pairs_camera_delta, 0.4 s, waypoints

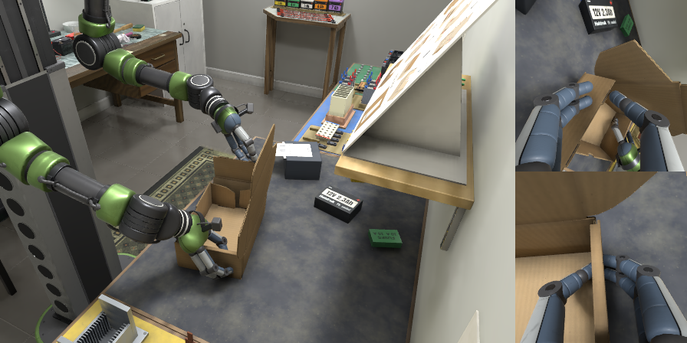R -72 219 850, 58 74 32, -24 54 -81, 3, tips 0 -12 143, 12 9 144, -12 8 145. L -16 -35 980, 53 84 10, 30 -7 -95, 23, tips 0 21 145, 12 -20 147, -12 -20 147. Base. Camera 691, 3 -82 -57

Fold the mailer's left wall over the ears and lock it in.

R: position x=-2 y=+6 z=+4 rotation rx=+0.2 ry=-0.4 rz=+0.6 grip=-3 thumb thumb_x=+0 thumb_y=+18 thumb_z=-9 index index_x=+0 index_y=-15 index_z=-7 middle middle_x=+0 middle_y=-14 middle_z=-6 | L: position x=-12 y=+43 z=-34 rotation rx=-5.7 ry=+9.1 rz=+1.3 grip=-1 thumb thumb_x=+0 thumb_y=+0 thumb_z=+0 index index_x=+0 index_y=+0 index_z=+0 middle middle_x=+0 middle_y=+1 middle_z=-1 | base forward=+0 left=+0 turn_left=+0.0
